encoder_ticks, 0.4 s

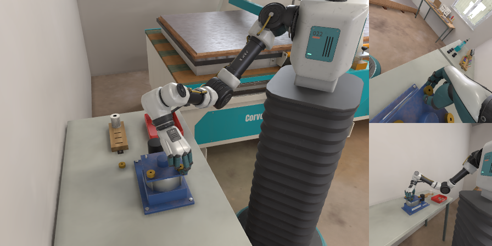R joints 29 23 88 57 -99 -58, 509 -282 141, 0 0 -100, 38 93 0, 23, tips 15 27 125, 24 64 125, 6 65 125, -10 41 66, -21 39 59. Torso joints 457. Base. Camera 1114 104 754, -72 -44 -53, -52 86 -1
2378,2315,3045,2700,916,1391,23,15,27,125,24,64,125,6,65,125,-10,41,66,-21,39,59,457,0,0,2048

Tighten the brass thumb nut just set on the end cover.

2237,2247,3239,2362,1085,1918,2,19,61,111,21,48,119,5,49,118,-10,41,63,-21,39,57,457,0,0,2048
